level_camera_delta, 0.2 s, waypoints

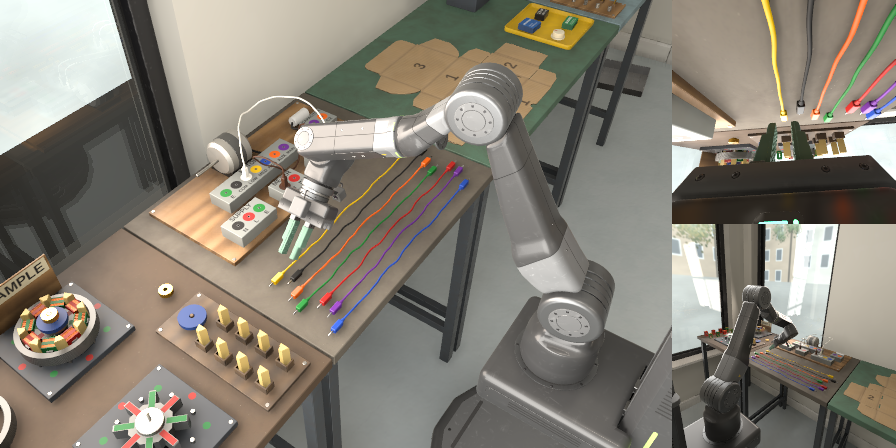R -123 969 895, -42 71 -57, 80 0 -59, 19. Base. Camera 1839, -2 71 71, 100 3 0

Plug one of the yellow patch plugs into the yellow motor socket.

R495505494 B500500500
